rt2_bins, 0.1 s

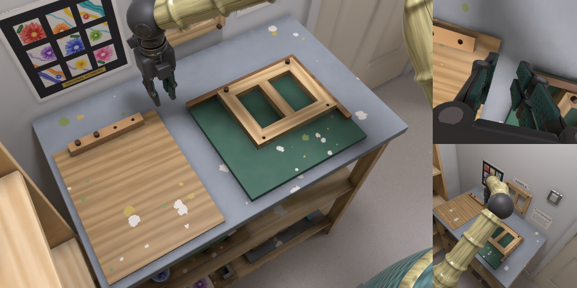R 832 -29 104, -1 0 -100, -18 -98 0, 30. Base. Camera 231 304 890, 41 -36 -84, -66 -75 0

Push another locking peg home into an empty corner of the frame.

0 135 149 127 128 128 128 186 128 128 128
